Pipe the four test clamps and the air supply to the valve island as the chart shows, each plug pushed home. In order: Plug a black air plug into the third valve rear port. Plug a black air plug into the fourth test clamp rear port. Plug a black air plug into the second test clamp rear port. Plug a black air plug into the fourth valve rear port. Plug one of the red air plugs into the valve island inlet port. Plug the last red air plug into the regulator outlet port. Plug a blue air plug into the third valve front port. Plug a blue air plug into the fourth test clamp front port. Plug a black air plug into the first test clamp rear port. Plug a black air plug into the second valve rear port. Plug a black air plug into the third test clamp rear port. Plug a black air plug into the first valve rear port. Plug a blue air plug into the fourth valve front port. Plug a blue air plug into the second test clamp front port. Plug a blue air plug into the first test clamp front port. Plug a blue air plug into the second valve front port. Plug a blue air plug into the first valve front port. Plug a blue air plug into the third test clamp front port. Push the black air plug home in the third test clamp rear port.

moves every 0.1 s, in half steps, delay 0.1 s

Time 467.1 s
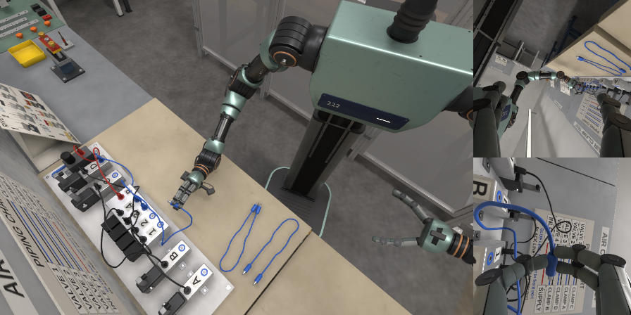C559 R455700318457481412526404508006t500487629i512510630m488511631e512674432 L615679306425535557455536418126t500575645i512426647m488426647e707657335

R508500476471510445500
R505502475469508445500
R507504474469508445500
R507504472469506445500
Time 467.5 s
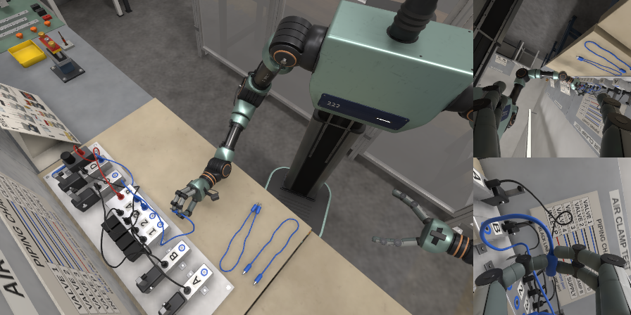C559 R456700313443483420487405529006t500487629i512510630m488511631e520679426 L615679306425535557455536418126t500575645i512426647m488426647e707657335

R506506468466504443500
R504510467466502443500
R503514465468502443500
R505516462469502445500
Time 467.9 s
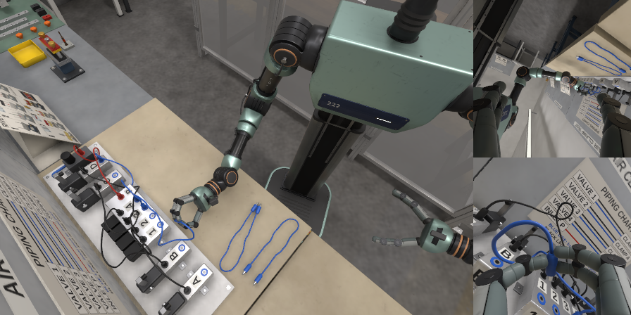C559 R457702306435490425453427550006t500487629i512510630m488511631e526682419 L615679306425534557455536418126t500575645i512426647m488426647e707657335

R504520460469502447500
R502522459472502450500
R502524459477500454500
R501524461479500457500
